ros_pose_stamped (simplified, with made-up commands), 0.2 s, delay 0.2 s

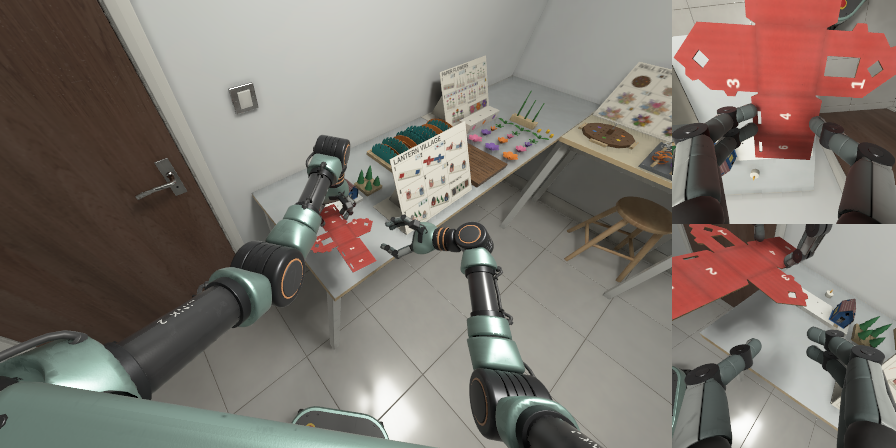R 612 -87 182, 38 75 -54, 92 -23 32, 50, tips 0 -34 146, 12 33 147, -12 33 146. L 639 83 207, 0 0 -100, -60 80 0, 56, tips 0 36 142, 12 -37 143, -12 -37 143. Base. Camera 131 9 795, 64 8 -77, 13 -99 0
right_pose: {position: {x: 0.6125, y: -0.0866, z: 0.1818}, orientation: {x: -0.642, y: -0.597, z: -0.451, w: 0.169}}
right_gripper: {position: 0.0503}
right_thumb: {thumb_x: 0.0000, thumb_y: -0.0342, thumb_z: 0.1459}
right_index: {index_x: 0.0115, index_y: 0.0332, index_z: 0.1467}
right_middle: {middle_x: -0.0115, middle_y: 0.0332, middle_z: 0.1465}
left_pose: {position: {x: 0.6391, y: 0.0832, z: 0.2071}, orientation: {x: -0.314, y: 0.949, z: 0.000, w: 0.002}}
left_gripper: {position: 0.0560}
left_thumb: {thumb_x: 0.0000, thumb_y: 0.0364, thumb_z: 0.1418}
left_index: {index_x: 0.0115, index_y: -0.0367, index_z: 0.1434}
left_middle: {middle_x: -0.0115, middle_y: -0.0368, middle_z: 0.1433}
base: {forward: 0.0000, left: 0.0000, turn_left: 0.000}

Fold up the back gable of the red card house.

right_pose: {position: {x: 0.6566, y: -0.0713, z: 0.1805}, orientation: {x: -0.687, y: -0.601, z: -0.350, w: 0.211}}
right_gripper: {position: 0.0509}
right_thumb: {thumb_x: 0.0000, thumb_y: -0.0344, thumb_z: 0.1460}
right_index: {index_x: 0.0115, index_y: 0.0324, index_z: 0.1466}
right_middle: {middle_x: -0.0115, middle_y: 0.0325, middle_z: 0.1465}
left_pose: {position: {x: 0.6375, y: 0.0792, z: 0.2086}, orientation: {x: -0.264, y: 0.965, z: 0.002, w: -0.003}}
left_gripper: {position: 0.0407}
left_thumb: {thumb_x: 0.0000, thumb_y: 0.0292, thumb_z: 0.1401}
left_index: {index_x: 0.0115, index_y: -0.0308, index_z: 0.1424}
left_middle: {middle_x: -0.0115, middle_y: -0.0309, middle_z: 0.1423}
base: {forward: 0.0000, left: 0.0001, turn_left: 0.000}
